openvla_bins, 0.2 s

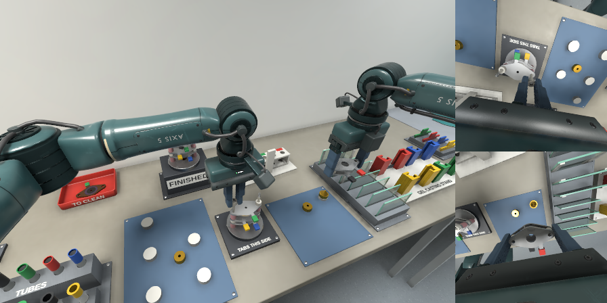R 284 37 523, 0 80 60, 93 -21 29, 82. L 14 110 490, 0 79 61, -93 22 -28, 14. Base. Head 0 37. Camera 502, 0 -80 -60

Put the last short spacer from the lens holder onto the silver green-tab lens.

128 128 128 128 128 128 172 128 131 129 128 128 128 20 128 128 128 128 128
